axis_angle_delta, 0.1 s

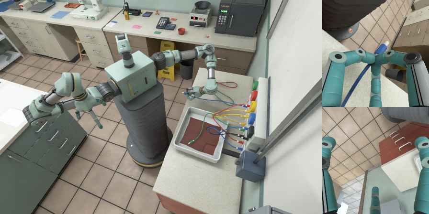R 218 -344 441, 0 0 -100, 57 82 0, 142, tips 0 -82 147, 71 41 147, -71 41 147. L 217 344 71, -71 -26 -65, -63 -19 76, 1, tips 0 7 132, 9 -4 133, -8 -4 133. Base. Camera 852 -349 1132, -51 33 -79, 63 77 -8

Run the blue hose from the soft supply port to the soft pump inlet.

right position: 0.0 0.0 0.0
left position: 3.1 -0.5 2.9; rotation: -0.20 -0.40 -0.89 16.8; gripper: 0.0; thumb: 0.0 -0.3 -0.2; index: -0.6 0.2 -0.4; middle: 0.6 0.2 -0.4
